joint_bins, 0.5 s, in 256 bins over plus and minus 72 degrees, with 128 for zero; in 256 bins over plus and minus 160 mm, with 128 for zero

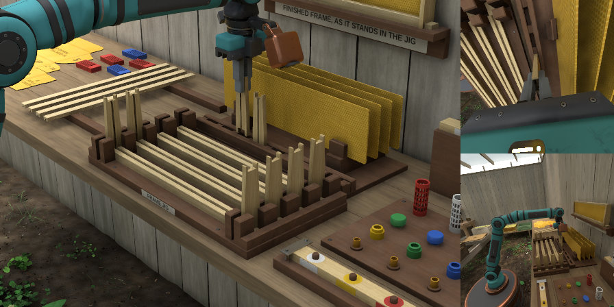R joints 15 19 75 0 86 91, 819 -208 972, 0 0 -100, 96 -29 0, 9. Base. Camera -499 -1037 1550, 76 50 -43, 54 -84 -2

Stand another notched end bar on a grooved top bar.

123 123 126 128 135 87 0 128 128 128
